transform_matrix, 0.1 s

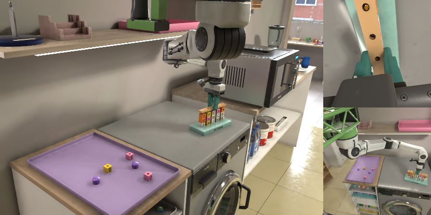R 626 -506 120, 0 1 -100, -99 12 0, 23. Base. Camera -82 704 624, 62 -70 -35, -74 -67 3
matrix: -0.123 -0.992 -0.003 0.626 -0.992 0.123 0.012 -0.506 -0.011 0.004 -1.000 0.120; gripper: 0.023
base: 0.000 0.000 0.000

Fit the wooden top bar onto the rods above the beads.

matrix: -0.123 -0.992 -0.002 0.627 -0.992 0.123 0.011 -0.506 -0.011 0.004 -1.000 0.114; gripper: 0.014
